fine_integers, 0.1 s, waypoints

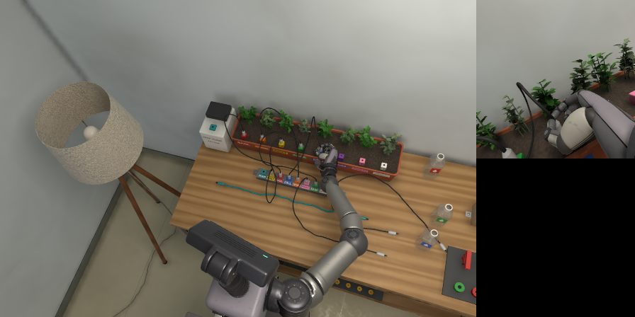R 718 -85 948, 57 76 -33, 80 -60 0, 0, tips 15 28 90, 16 41 91, 6 38 53, -8 36 46. Base. Camera -73 -231 2460, 38 27 -89, 33 -93 -15
71840,-8474,94831,-19716,-9872,-14057,0,1484,2800,8997,1643,4052,9070,569,3764,5294,-827,3628,4645,0,0,0

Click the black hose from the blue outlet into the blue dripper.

71788,-8472,93616,-19602,-9869,-14147,38,1704,4611,8016,2000,2583,7883,568,3766,5284,-825,3633,4635,-4,34,0
